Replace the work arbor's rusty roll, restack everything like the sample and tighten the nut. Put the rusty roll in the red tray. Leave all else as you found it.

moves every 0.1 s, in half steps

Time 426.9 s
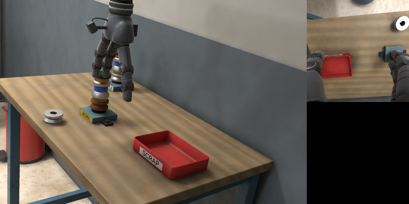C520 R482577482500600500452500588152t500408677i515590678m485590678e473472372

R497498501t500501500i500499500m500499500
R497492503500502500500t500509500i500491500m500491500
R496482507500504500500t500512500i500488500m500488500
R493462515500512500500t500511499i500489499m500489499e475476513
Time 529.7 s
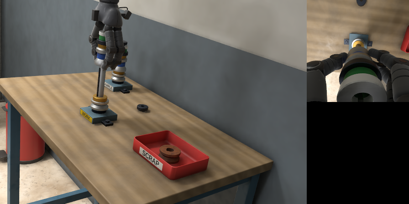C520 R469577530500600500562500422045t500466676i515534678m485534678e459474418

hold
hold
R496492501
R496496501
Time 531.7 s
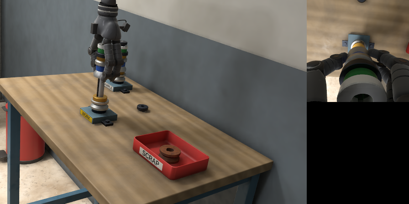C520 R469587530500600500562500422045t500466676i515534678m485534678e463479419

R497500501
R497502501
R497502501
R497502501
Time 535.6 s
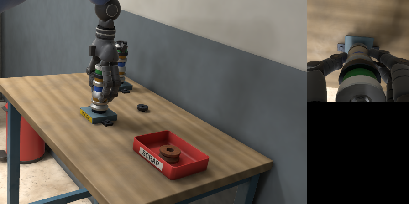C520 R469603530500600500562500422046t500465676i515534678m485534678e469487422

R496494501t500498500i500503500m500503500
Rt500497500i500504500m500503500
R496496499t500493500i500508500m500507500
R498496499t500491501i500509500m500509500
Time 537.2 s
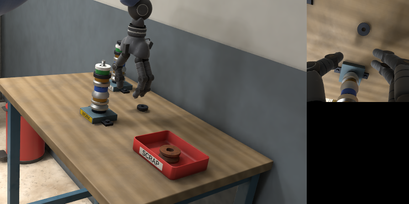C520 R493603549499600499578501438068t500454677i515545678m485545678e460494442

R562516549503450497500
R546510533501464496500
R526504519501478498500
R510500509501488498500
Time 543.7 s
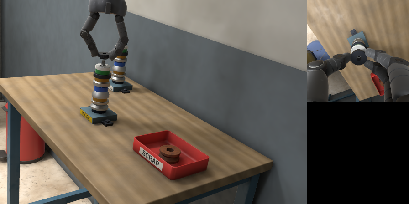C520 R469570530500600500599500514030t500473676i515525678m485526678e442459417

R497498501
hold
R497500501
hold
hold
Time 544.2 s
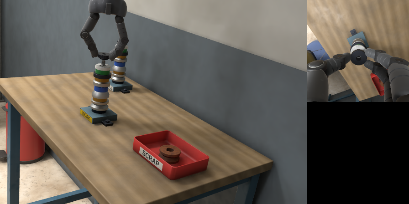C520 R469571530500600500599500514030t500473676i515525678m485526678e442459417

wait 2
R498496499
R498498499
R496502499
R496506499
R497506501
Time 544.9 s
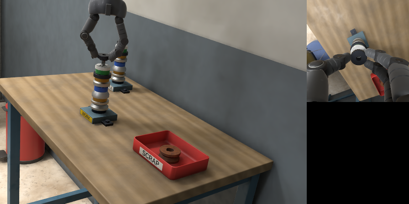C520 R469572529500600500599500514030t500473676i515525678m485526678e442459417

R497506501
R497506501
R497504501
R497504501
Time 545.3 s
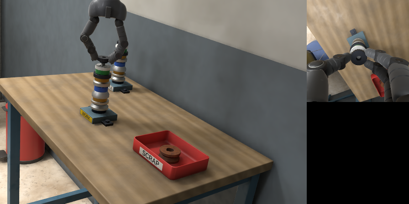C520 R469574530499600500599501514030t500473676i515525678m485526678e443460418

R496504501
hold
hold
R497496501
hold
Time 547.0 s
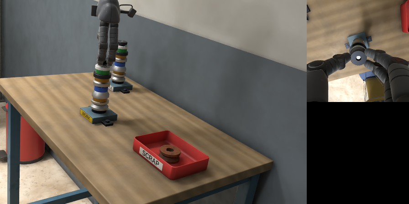C520 R469574530500600500518500402030t500472676i515525678m485526677e460474417

R496498499500604500500
R496498501498604499500
R496498501500604500500
R496498501500600500500
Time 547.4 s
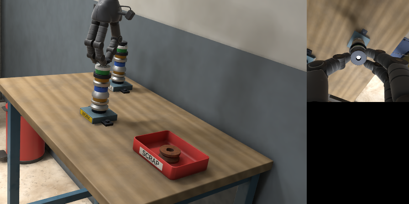C520 R469574530500600500445500416030t500472676i515525678m485525677e466481418

R496498499500594500500e516526509
R496498501499590502500e500506508
R494498500500588500500e494498506
R494498500500586500500
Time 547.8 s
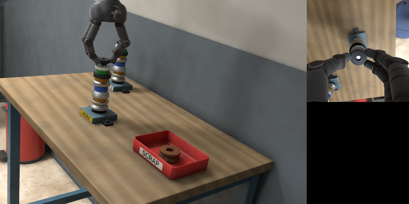C520 R470574530500600500408500461030t500472676i515525678m485525677e467483419

R495498503500586500500e502506507
R495498503500586500500e496496505
R495498503500584500500
R495498503500584500500e503508505
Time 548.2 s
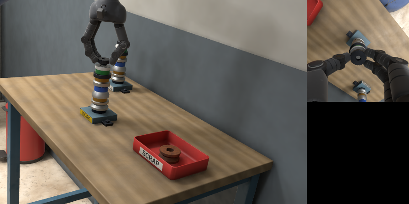C520 R469574529500600500405500530030t500472676i515524678m485525677e468484419

R495498503500586500500e495498503
R495498503500586500500
R495498503502584501500e506508502
R497498503502584501500e497498501
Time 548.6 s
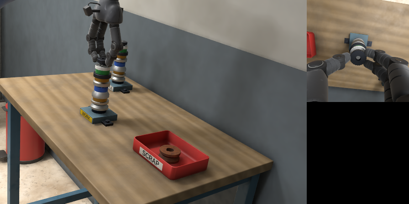C520 R469575529500600500440500580030t500472676i515524677m485525677e468484419

R497498503500586500500
R497498503500586500500e505510506
R497498503500584500500e497498501
R497498503501586498500m500493499e502502501
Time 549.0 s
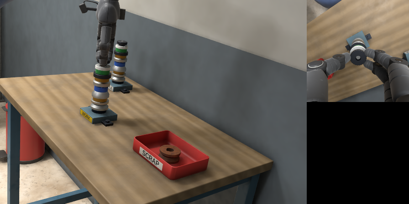C520 R469575529499600499498501600030t500472676i515524678m485525677e468483419

R497498503501586498500e506508502
R499498504502586501500e498500499
R499498504502590501500
R497498503500596500500e511518504
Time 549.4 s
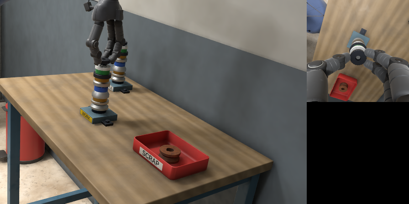C520 R469574529500600500559500581030t500472676i515524678m485525678e468484419

R499498504500588500500e505508504
R499498504500572500500t500512496i500494498m500494498e499502504
R499498502500546500500
R501498503500520500500
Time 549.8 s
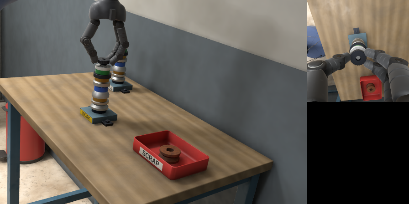C520 R469575530499600500591501541030t500472676i515524678m485525678e469485419

hold
hold
R497498501500500500500t500514496m500493498
hold
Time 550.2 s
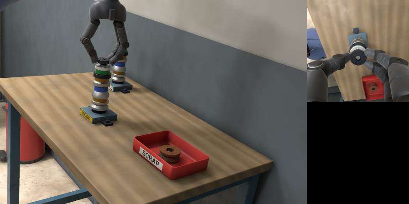C520 R469575530499600500592501538030t500472676i515524677m485525678e469485419

hold
hold
R497498501500500500500
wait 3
R497498501501494498500t500511496m500493498e496496501
R499498502501490498500t500505498i500497499m500497499e490488499
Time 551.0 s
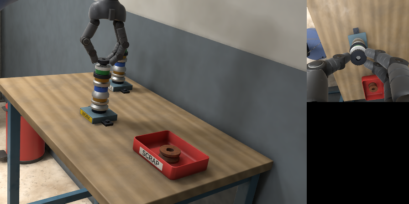C520 R469575529500600500592500540030t500472676i515525677m485525678e469485419

R499498502501486498500t500499500i500501500m500501500e488484498
R499498502500480500500t500498500i500502500m500502500
R497500501500464500500t500498500i500503500m500503500
R497500501500446500500t500497500i500504500m500504500
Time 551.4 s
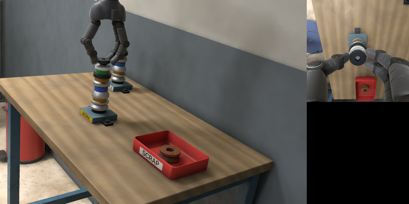C520 R469575530500600500585500553035t500469676i515526678m485527678e467482419

R497498501500426500500
R497496501500408500500e481480500
R496496499500398500500i500503500m500502500
R496496501500394500500i500502500e473472500
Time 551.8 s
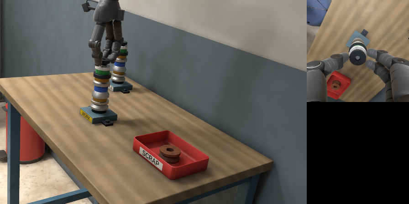C520 R469575530499600500528500596041t500467676i515530678m485531678e463477418

R497498501500394500500
R497498501500394500500i500501500e466470500
R497496501500394500500m500501500
R498496499501392498500
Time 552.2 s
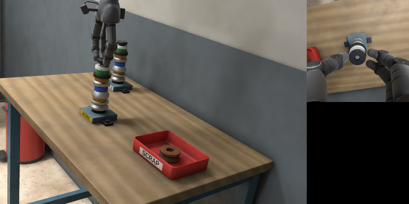C520 R469575530500600499452500588042t500467676i515532678m485532678e455470418

R498498499501392498500e464470501
R498498499500392500500
R497496501500390500500e456470505
R496496501500386500500
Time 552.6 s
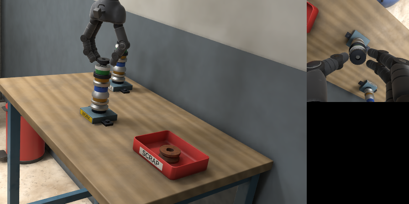C520 R469575530500600499404500527042t500467676i515532678m485532678e447463418

R496496501500384500500
R497498501500384500500e454474506
R497498501502384501500
R497496501503382499500
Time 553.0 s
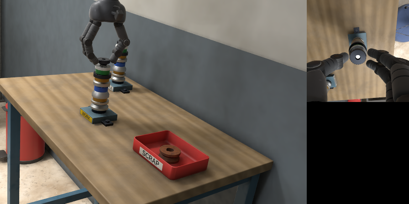C520 R469575530500600500417499445042t500467676i515532678m485532678e436457420

R498496499501382498500e448478511
R496498501501382498500
R496498501500384500500
R497498501500384500500e452486518
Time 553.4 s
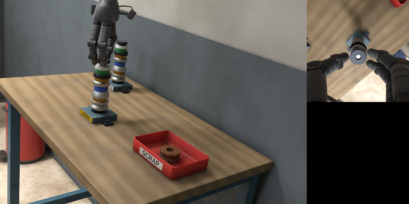C520 R469575530500600499488499401042t500467676i515532678m485532678e425452422

R500496500500384500500
R498496499500390500500
R498498499502398501500e489500507
R498498499502404501500e506504500
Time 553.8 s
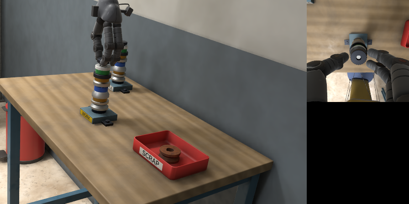C520 R469575530500600500562500421042t500467676i515532678m485532678e416450425

R498498499500404500500e511504499
R497496501501402498500e508504502
R496498501501402498500e506504502
R496498501500404500500e505504504
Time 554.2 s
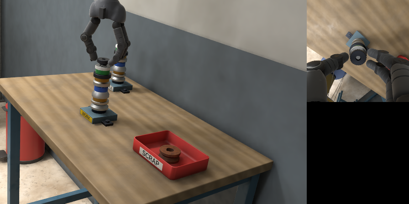C520 R469575530500600500596500472042t500467676i515532678m485532678e417450424

R497498501500416500500e506504506
R499498502500432500500e507504504
R498498499500460500500
R498496499500484500500
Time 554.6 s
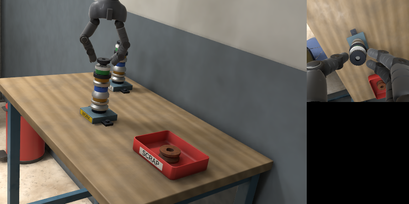C520 R469575530499600500598500522042t500467676i515532678m485532678e417450424

hold
hold
Rt500502500i500498500m500498500e512506502
R496498501498504499500t500505500i500496500m500496500e519508500
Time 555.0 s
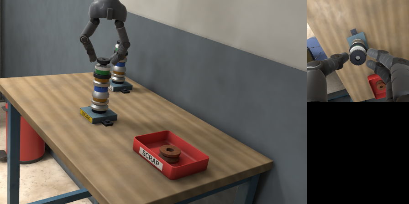C520 R469575530500600500598500522041t500468676i515531678m485531678e418450424

R496498499498508499500m500496500e521508498
R498500499501514498500t500505500i500496500m500496500e524508497
R497500501501530498500t500499500i500496500m500496500e541514490
R498500499500548500500t500502499i500499500m500499500e561522488
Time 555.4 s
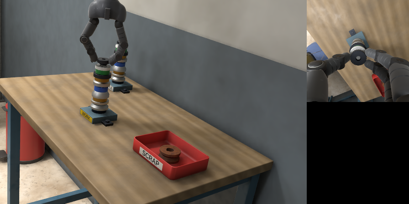C520 R469575530500600500600500506033t500471677i515526678m485527678e423451422

R498500499500566500500t500508498i500496499m500496499e567526488
R498498499500580500500t500515496i500492498m500492498
R497498501500592500500t500518494i500489496m500488496
R497498501500604500500t500516495i500490497m500490497
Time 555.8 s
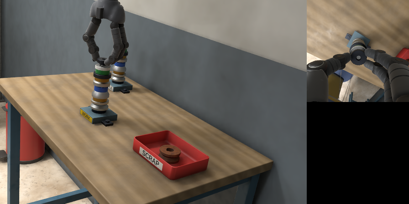C520 R469575530500600501585500448029t500473676i515525677m485526677e435456419

R499498502498612499500i500490497m500489497
R498498499500614500500t500514495m500490497
R498498499500614500500t500514496i500491498
R498498499500614500500t500513496m500491498
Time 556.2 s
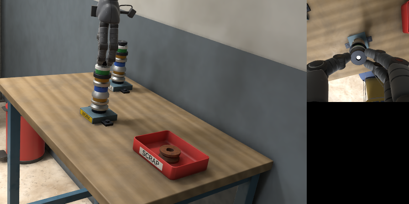C520 R469575530500600501518501402030t500473676i515525677m485525677e446462417

R496498499497612501500i500492498m500492498
R496498499499610502500t500513496
R496500499500610500500t500512496i500493498m500493498e536534507
R496500499498602499500e520522510
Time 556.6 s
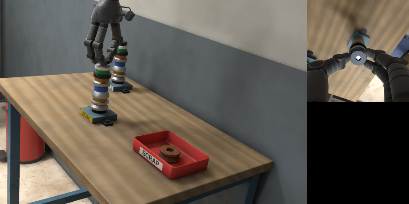C520 R469575530500600500442500419030t500472676i515524677m485525678e455469417

R494498500498592499500i500494498m500494498
R494500500500588500500
R496500501500594500500e527532508
R496500501500600500500
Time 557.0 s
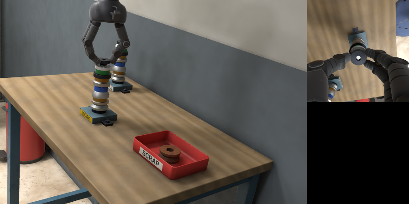C520 R470575530500600500406500465030t500472676i515525677m485525677e460474417

R493500502500604500500
R495500503499604502500e526534510
R495500503499604502500
R493500502500604500500t500513496i500492498m500492498
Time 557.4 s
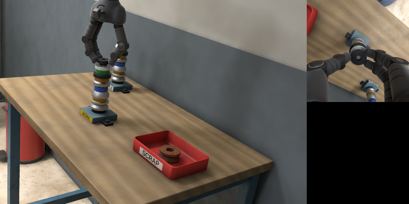C520 R470575529500600500412500548030t500473676i515525677m485526677e466480418

R495500503500600500500
R495500503500594500500e510518509
R494498505500590500500e494498506
R494498505500586500500
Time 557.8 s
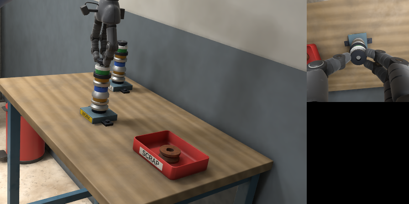C520 R469575529500600500463500593030t500473676i515525677m485525677e468484419

R494500505500586500500e506512506
R497500503500586500500e497498503
R497498503500586500500e497498503
R496498505501586498500
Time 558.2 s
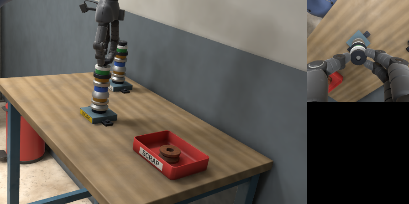C520 R469575529500600499525501597030t500473676i515525677m485525678e468484419

R497500503503586499500e508512502
R497500503502580501500t500512496i500494498m500493498e497498501
R497498503500568500500e485482502
R499498504500548500500e483480501
